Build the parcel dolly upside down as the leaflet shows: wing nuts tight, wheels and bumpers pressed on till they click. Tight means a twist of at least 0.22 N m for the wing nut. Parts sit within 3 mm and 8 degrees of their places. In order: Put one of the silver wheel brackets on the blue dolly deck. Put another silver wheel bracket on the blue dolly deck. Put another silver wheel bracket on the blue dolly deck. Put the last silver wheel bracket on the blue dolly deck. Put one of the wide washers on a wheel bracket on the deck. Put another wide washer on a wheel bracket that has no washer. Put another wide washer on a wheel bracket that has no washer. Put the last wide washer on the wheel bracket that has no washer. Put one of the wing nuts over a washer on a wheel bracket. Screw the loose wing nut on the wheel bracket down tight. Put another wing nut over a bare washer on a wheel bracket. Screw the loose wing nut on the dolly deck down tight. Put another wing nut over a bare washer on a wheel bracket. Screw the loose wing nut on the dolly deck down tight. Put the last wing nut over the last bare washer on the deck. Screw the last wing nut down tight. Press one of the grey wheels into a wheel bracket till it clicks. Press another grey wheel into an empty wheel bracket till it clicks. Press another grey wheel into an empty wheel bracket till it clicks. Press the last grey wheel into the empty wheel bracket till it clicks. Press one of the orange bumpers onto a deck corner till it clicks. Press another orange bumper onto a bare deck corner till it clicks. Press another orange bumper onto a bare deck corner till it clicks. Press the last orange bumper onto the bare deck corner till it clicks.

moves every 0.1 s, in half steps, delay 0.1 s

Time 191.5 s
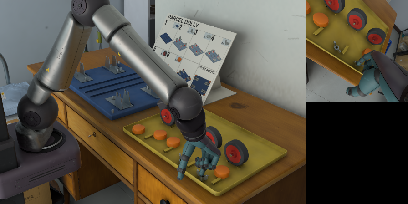C526 R526655459478596482576528559047t515503625i514587626m506543574r490541566l479540559e459552494

R491508535i501506499
R494506531i501507499
R495502522i500503499
Ri500499500
R497490506i500497501
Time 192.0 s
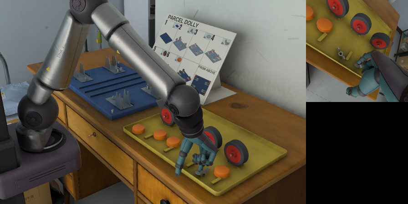C526 R525657465477596482575529559050t515503625i515593625m506543574r490541566l479540559e458551496

R498480502t500505500i500492501
R498464500t500511500i500487500
R498452500498500498500
R502458500497498494500t500510500i500489500
R504472503494496487500t500509500i500488500
